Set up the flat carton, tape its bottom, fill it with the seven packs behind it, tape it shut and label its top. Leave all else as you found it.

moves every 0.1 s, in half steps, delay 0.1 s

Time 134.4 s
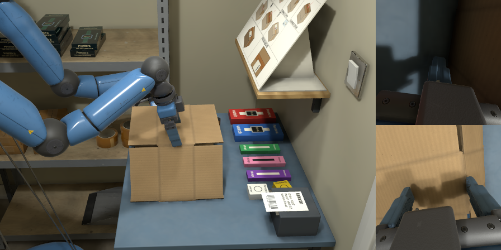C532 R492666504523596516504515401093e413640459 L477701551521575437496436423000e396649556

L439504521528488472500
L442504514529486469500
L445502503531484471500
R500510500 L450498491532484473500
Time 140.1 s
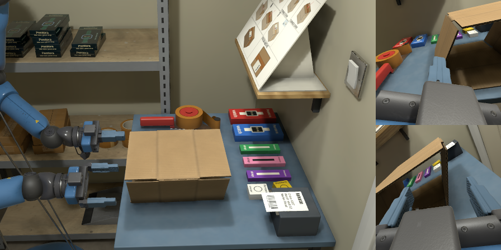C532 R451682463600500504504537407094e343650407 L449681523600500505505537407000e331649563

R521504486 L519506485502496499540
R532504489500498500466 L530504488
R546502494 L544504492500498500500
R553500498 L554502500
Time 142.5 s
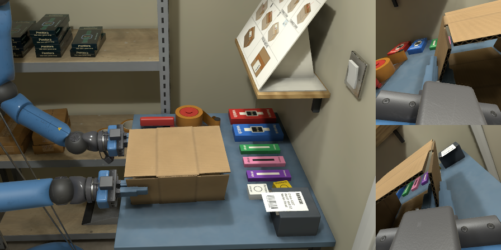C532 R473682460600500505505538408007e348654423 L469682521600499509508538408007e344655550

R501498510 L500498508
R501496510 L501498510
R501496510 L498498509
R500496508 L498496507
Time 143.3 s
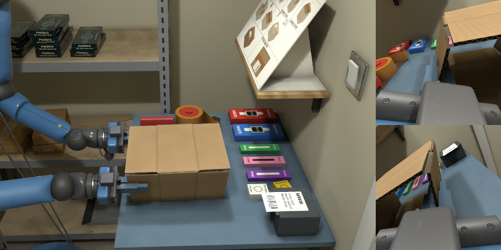C532 R473681463600501505504537407007e349654422 L469681524600500508508537408007e342654549

R500496500 L500496500
R500486500e500486500 L500486500e500486500
R498474501e500472500 L499472498e502472499
R498462501e500462500 L498460499e500462500
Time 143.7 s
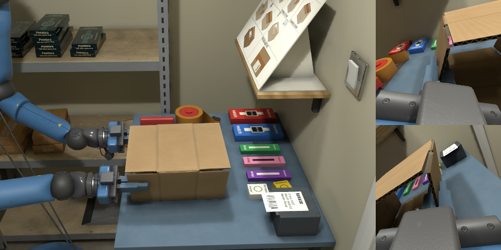C532 R473680463600501505504537407007e349653422 L469680524600500508507537408007e342653549

R500452500e499460498 L498452499e498460501
R500448500e498460499 L500448500e498458501
R500454500e499460498 L500454500e500460500
R500460500e500460500 L500458500499500498500e500460500
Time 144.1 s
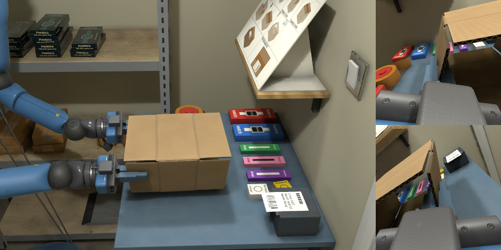C532 R473670463600501505504537407007e348645422 L469670523600500508507538408007e341644550

R500460500e502460499 L500460500e502460499
R500460500e502460499 L500460500e502460499
R500460500e502460499 L500460500e500460500
R500460500e500460500 L499458498e500460500
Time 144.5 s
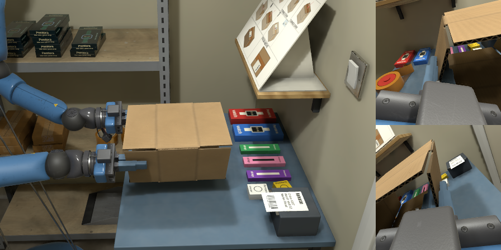C532 R473661463600500505504537407007e348636422 L469661524600500508508537408007e341635550

R500460500e500460500 L499458498e500460500
R498460501e500460500 L500458500e500460500
R498460501e500460500 L500460500e500460500
R500466500e502460501 L500466500e502460499
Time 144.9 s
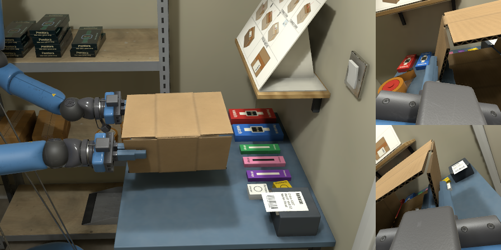C532 R473652463600500505504537407007e348627422 L469652523600500508508537408007e341627550

R500478500e505466503 L499476498e504466499
hold
hold
hold
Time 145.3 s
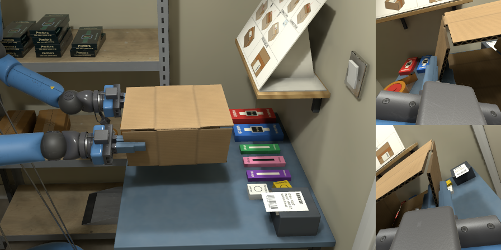C532 R473647463600501505504537407007e349620422 L469647523600499508508537408007e342620549

hold
R500496500499500502500
R501494502492500508500 L499494502491500506500
R501492502483498515500 L499490504485500512500
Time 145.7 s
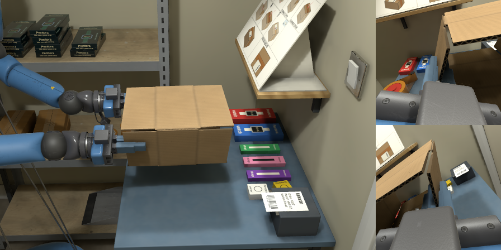C532 R473647463600501505504537407007e349620422 L469647523600500508508537407007e342620549

R502492501482498519500 L499490502484500517500
R502494501487498520500 L501490502486498518500
R502494501489498520500 L502492501488498518500
R504492501489498520500 L502492501488498518500
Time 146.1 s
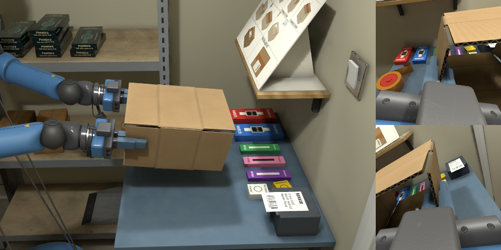C532 R473646463599515505501527404007e347620422 L469646524599514508504527404007e340619550

R508492500486496525500 L505492503487496522500
R511494501483496529500 L507492504485494527500
R511496503482494532500 L509492504482494532500
R513496503481492536500 L512494505481492536500
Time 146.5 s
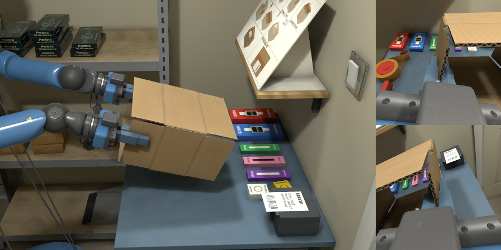C532 R475644464594533506500517401007e349620423 L470644524594532508503518402007e341620549

R518496504479490539500 L514496505479490539500
R519498503480488541500 L516498504479488539500
R521498502484488540500 L517498502484488540500
R521496502490492540500 L519496501490492540500
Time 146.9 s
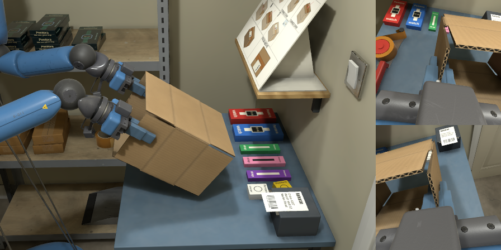C532 R478644465580560506505503400007e359622429 L473644525580559507506504400007e350622544

R523494502494496541500 L521494501494498541500
R523490502496498540500 L521490501496498540500
R523490502496498540500 L521490501496498540500
R523494502496498540500 L523494500494498541500
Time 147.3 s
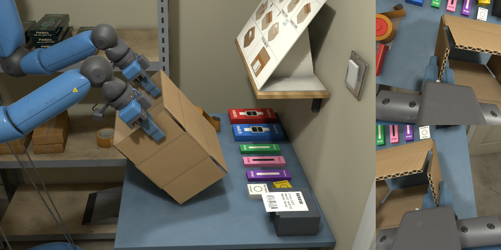C532 R483642465557582505509500400007e379622437 L477642526558581506510501400007e370622539

R525502501496498540500 L523500500494498541500
R525510501496498540500 L523508500494498541500
R525518501494498541500 L521520501494498541500
R525528501494498541500 L521530501494498541500
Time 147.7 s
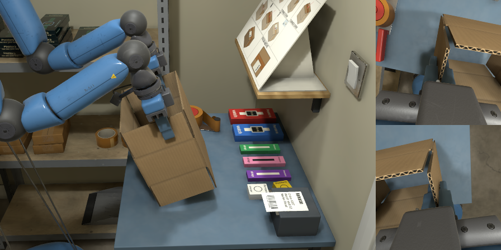C532 R489643465529596503511500401007e400616443 L482643526529596504510500401007e392617536

R519532503497498536500 L519534501495500535500
R513530503499500525500 L513530503498500523500
R506522500500500515500 L506522500499500513500
R500512500 L500512500499500504500
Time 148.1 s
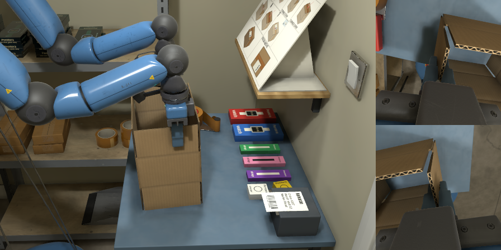C532 R494650466502600500511500401007e416607446 L486650526503600501511500401007e407611535

R496506501 L498504499
L496502499
hold
L502500499
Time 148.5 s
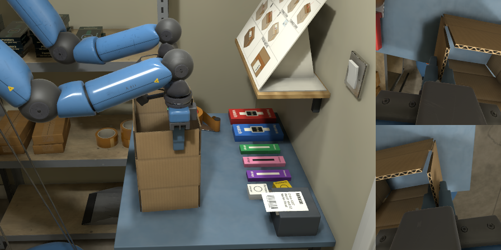C532 R493652466500600500511500401007e417606446 L486652526501600501511500401007e408610535

hold
R500502500500498500540 L502500499500498500513
R500502500500498500540
R500500500500500500540
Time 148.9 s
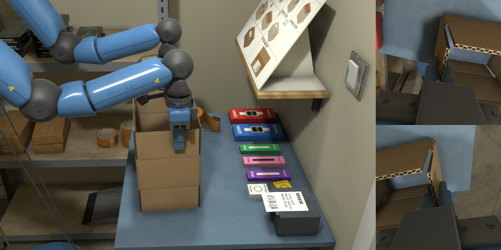C532 R494652466500600500512500401007e417606446 L486652526500600501511501401007e408610535

R498500499499500498540 L499498498
R498500499499500498540
R500500500500500500540
R502498501500500500540
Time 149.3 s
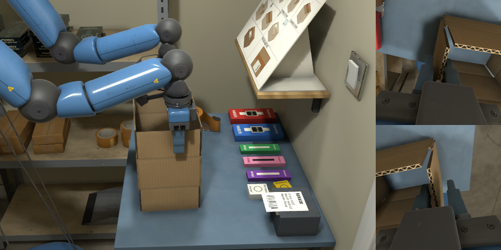C532 R493652466500600500511500401038e417607446 L486652526500600500512500401020e408610535

R500498500500500500540
R500500500500500500540
R500500500500500500529
hold
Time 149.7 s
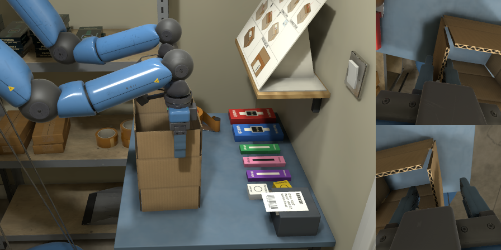C532 R494652466500600500511500401080e417606446 L486652526501600500512500401020e408610535

hold
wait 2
L500498500
L500494500499500498500
R492494502501500498500 L500478500500500492500
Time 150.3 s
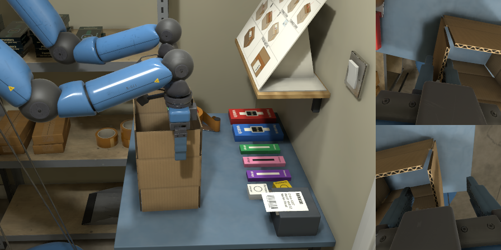C532 R494652466500600500511500401094e417606446 L486652526501600500512500401020e408610535

R479486506501500489500 L498452501502500479500
R469478508502498485500 L498432501504500470500
R465474509502498483500 L496426499504500468500
R465476509502500483500 L496436501500494475500
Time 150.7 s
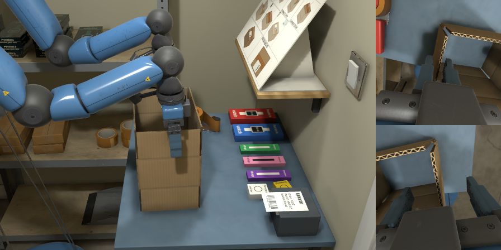C532 R490650467506600501512500401094e411610445 L487643526515599502512500401020e403613535

R468478511502500485500 L498460507486480487500
R470478512502500485500 L501484512475468499500
R470478512502500483500 L502500516467460509500
R475482509501500487500 L502508516462456514500
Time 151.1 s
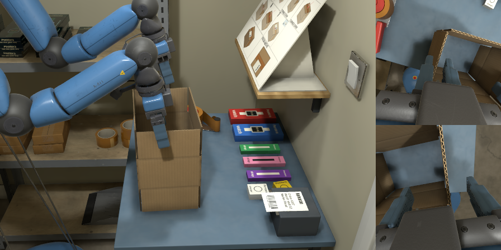C532 R482644469519598502512500401094e401615444 L486633527526596496525489404020e400614537

R488492503500500494500 L500512516459452517500
R496498501 L496514516458450522500
L496514516457452526500
L495514514458452528500
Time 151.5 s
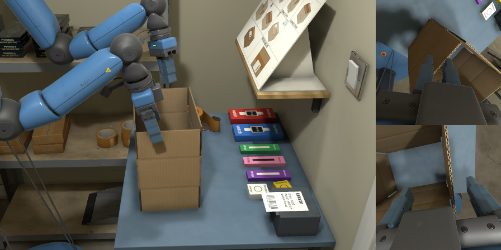C532 R479642470526597503512500401094e396617443 L486636531518595475560469426020e402613542

L495516512459452532500
L492518508457454534500
L491518505460456536500
L492518502462458535500
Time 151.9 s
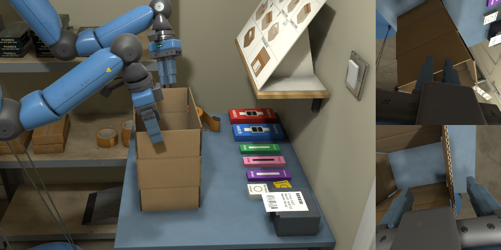C532 R479642470526597503512500401094e396617443 L485639533510586450588469465020e404612549

L494518502462458535500
L494516502465462532500
L496514499470468527500
L496510499479478520500
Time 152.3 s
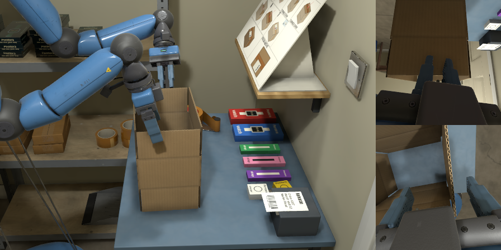C532 R479642470526597503512500401094e396617443 L483643534508571430599490501020e403612553

L498504501491490511500
hold
L499500498500500500500
hold
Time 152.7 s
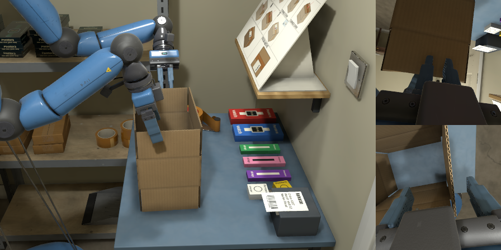C532 R479642470526597503512500401094e396617443 L483645534509564424599501512020e402612554

R500500508 L502500491
R501500527 L505498472
R500500539 L507498457499498498500
R497500536 L507500457
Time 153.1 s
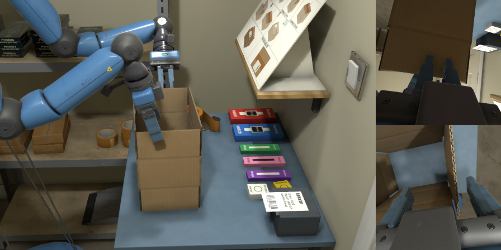C532 R480642473526597503512500401094e396617444 L484645531509564424599501512020e402612553

R497504534 L506502459500500500500
R496508538 L506508455
R494514541 L505516451
R493520541 L506526453
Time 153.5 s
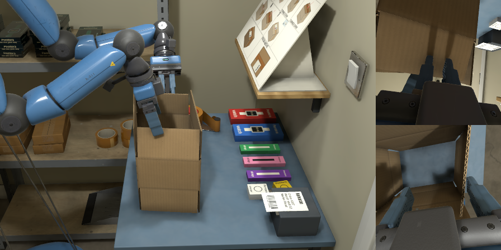C532 R479643481526597502512499401094e397616447 L485645521509564424599500512020e401613549

R494528539 L506532459
R495534535 L503536466
R496536530 L503538474
R498538523 L503536481
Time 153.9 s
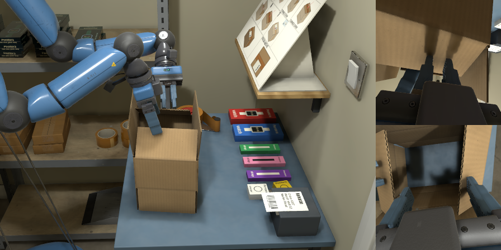C532 R478648489526597502512499401094e397616450 L486651513509564424599500512020e402613546

R501538518 L500534485
R501538512 L499528490
R502536508 L498524494
R504528505
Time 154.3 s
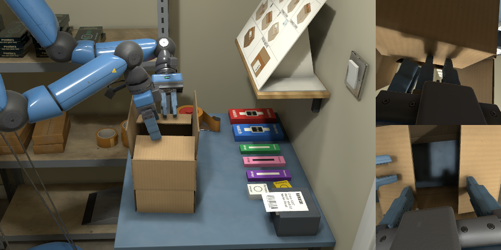C532 R477655492526597502512499401094e396616451 L487655511510564424599500512019e402613546

R503520503
hold
R500506500
hold
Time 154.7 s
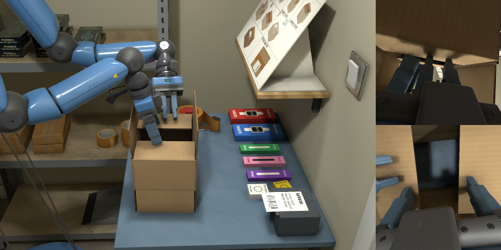C532 R477659493526597502512499401094e395616450 L487657510510564424599500512020e402613545

hold
L500488508500500500520
L501474518
L512464538494502502500
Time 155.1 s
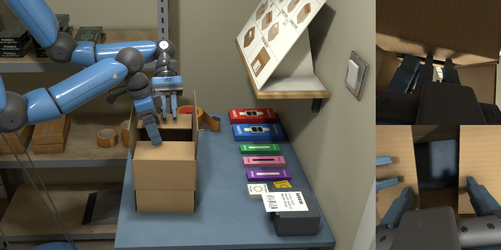C532 R477659493526597502512499401094e395616450 L486656511510564424599500512020e401613546

L525462555486506504500
L538460564482508503500
L546462562480508503500
L549464545480508503500
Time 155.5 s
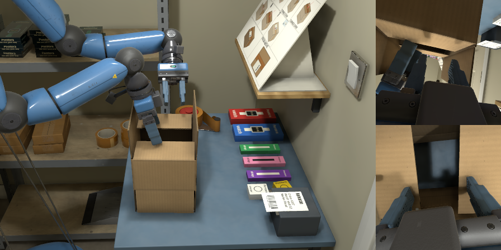C532 R477659493526597503512499401094e395616450 L491648521506557418600502509040e410608552

L553466527482506501500
L550470507485504500500
L543478490488504501500
L525496470
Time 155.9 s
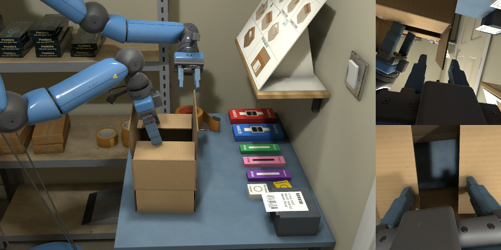C532 R477659493526597502512499401094e395616450 L502640528501545411600504504040e428592559

L509514456498500501500
L499524459
R500504500 L499516467
L499510482
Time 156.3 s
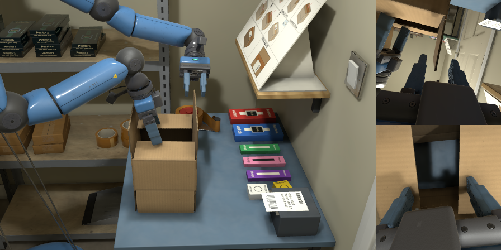C532 R477659493526597503512499401094e395616450 L506641520500542409600505502040e435584557

L500506494
hold
L500500500
hold
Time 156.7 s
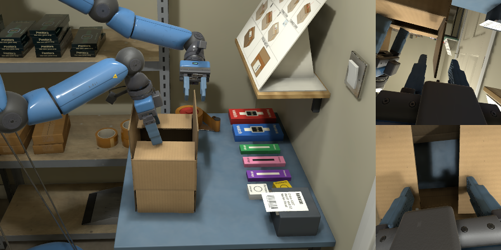C532 R477659493526597503512499401094e395616450 L505643518500542409600505502040e435584556

hold
L500500500500500500460
hold
hold
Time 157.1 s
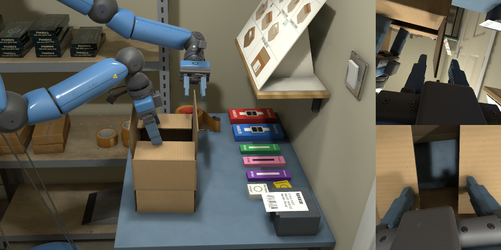C532 R477659493526597503512499401094e395616450 L505643517500542409600505502040e434585556

hold
hold
hold
hold
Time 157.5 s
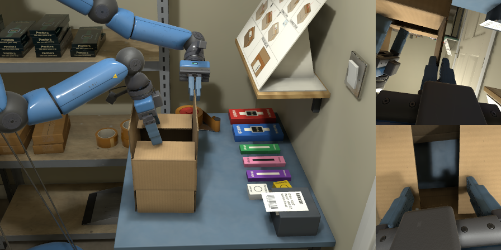C532 R477659493526597503512499401094e395616450 L505643517500542409600505502003e434585556

hold
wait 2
L496500501501500489500
L490502501500500477500
L484502500500500471500
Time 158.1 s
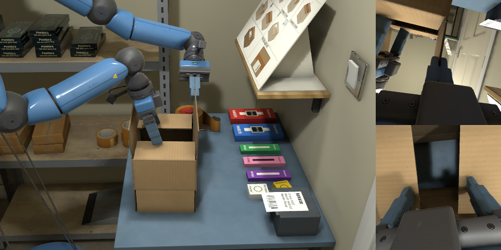C532 R477659493526597503512500401094e395616450 L505643517501542409600502502002e432588555

L479504499500500463500
L475506500502500454500
L471510500502500446500
L469514500501500442500
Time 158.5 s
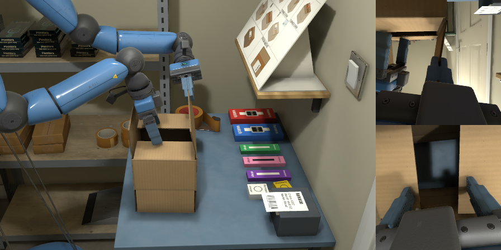C532 R477659493526597503512500401094e395616450 L501643518513541410597474502002e416603553

L471518500500500440500
L473522499502500439500
L477524498501500442500
L481524499502500446500
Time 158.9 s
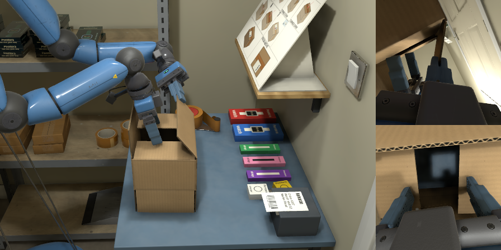C532 R477659493526597503512500401094e395616450 L494646517530532410576435502002e400614550

L485524500502500454500
L490520501502500462500
L494512500502500479500
hold
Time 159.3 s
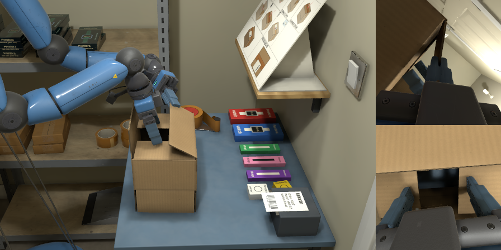C532 R477659493526597503512500401094e395616450 L490651517540520410548412502002e393617549

hold
R501484498500500500460 L502502499499500498500
R499460498501500498460
R490426494502504479460
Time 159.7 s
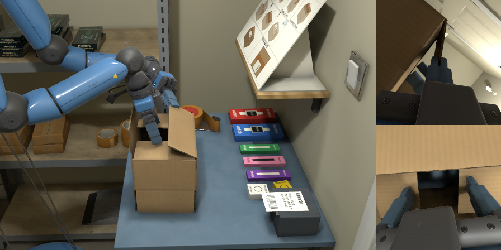C532 R477658493526597503512500401094e395616450 L490651517540519410546411501002e393617549

R472402489503510458500 L500502500
R444404484502512448467
R421424482504512445500
R414480482503508451500
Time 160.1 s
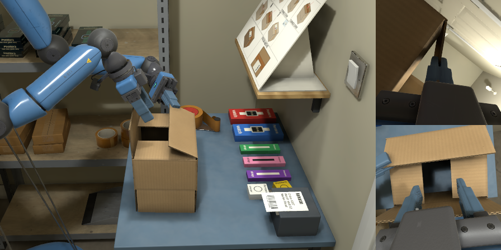C532 R471639491550586503507499400055e383620445 L490652517540519410545411501002e393617549

R429528484501506458500
R485530490500502463500
R541512497500500463500
R568508500502500462500
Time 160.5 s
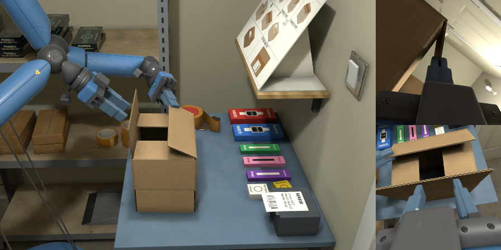C532 R458639488576565501502500400050e364623429 L490651517540519410546411501002e393617549

R569512502502500460500
R554518508500502461500
R542518518501500465500
R550512530501498466500
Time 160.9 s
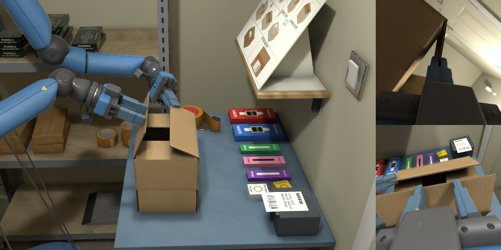C532 R471641488592539501501500400049e363623429 L491652518541519411545411502002e393617549

R566506536500500469500
R573506540501500479500
R571510539499500488500
R547518527
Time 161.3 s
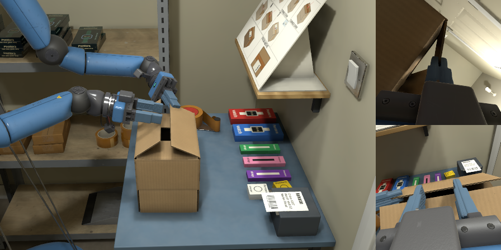C532 R484643496598518502502500400051e371622437 L491652518541519411545411502002e393617549

R519522516
hold
R496508501
hold
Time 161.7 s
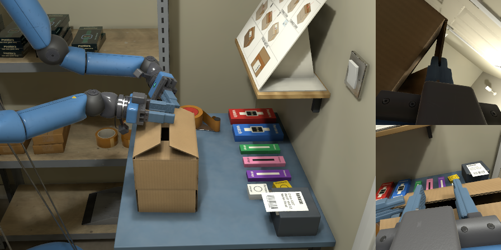C532 R490646500599516502502500400050e377622443 L490652518540519411545411501002e393617549

hold
R500506500 L502500499500500500537
hold
hold
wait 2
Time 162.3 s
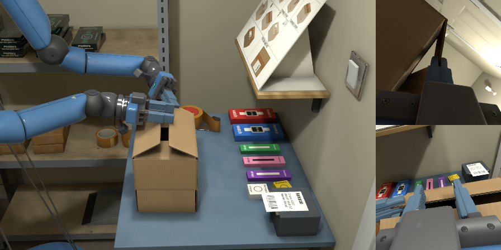C532 R490646500599516502502500400050e377622443 L490652517540519410546411501005e393617549

hold
hold
hold
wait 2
L501500504
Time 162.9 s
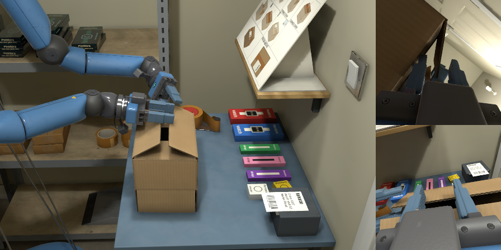C532 R490646500599516502502500400050e377622443 L490652517540519410546411501039e393617549

L499500513
L500502525
R502512501 L501502541
R505522503 L499502558501498502500
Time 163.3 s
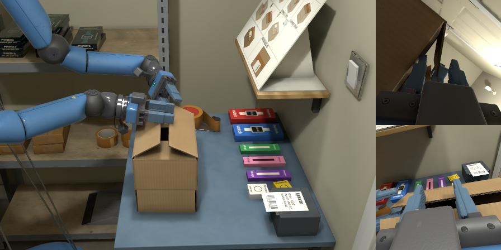C532 R490646500599515502502500400050e377622443 L490652521540519410546411502039e394616550

R503538503501498502500 L494512564495484512500
R501550502 L491524565488468524500
R498546501 L484532564484458533500
R498536499 L480536563483450536500
